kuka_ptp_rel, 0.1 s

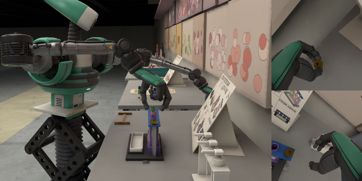R joints 127 70 -117 112 81 -57 34, 518 -259 1066, 0 0 -100, 98 21 0, 38, tips 15 20 125, 24 74 125, 7 74 126, -10 40 66, -22 40 59. L joints 87 63 -99 72 77 -39 23, 612 446 896, 0 0 -100, -100 -10 0, 19, tips 14 -31 124, 24 -64 125, 6 -66 125, -10 -43 56, -22 -42 51. Torso joints 284. Base. Camera 850 -1206 1297, -38 91 -17, 92 39 -1

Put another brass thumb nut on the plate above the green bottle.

R: PTP_REL {A1 0.05, A2 0.12, A3 0.01, A4 0.11, A5 -0.02, A6 -0.03, A7 0.00}
L: PTP_REL {A1 0.05, A2 0.11, A3 -0.01, A4 0.19, A5 -0.12, A6 -0.02, A7 0.13}
L: GRIP(3.5)
L: SET_thumb({thumb_x 0.2, thumb_y -1.5, thumb_z -0.5})
L: SET_index({index_x -0.9, index_y 2.1, index_z -0.1})
L: SET_middle({middle_x 0.0, middle_y 1.6, middle_z -0.6})
SET_base({forward -2.3, left -14.2, turn_left 1.24})
